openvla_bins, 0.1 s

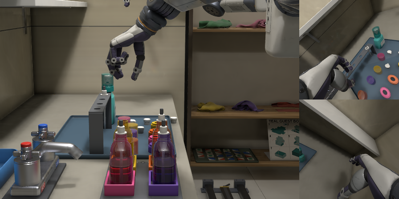R -28 -357 1734, 0 98 19, -99 -3 16, 96, tips 15 -12 123, 21 106 124, 4 106 125, -13 107 122, -28 104 102. L -61 -67 1240, -4 97 23, 92 13 -36, 28, tips 15 -26 124, 24 -68 126, 6 -69 125, -10 -40 66, -22 -39 59. Base. Camera 377, 0 -98 -19

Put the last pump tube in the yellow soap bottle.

128 128 128 128 128 128 255 128 128 128 128 128 128 128 128 128 128 128 128 128 128 128 118 126 147 126 128 128 74 128 128 128 128 128 128 128 128 128 128 128 128 128 128 128 128 128 128
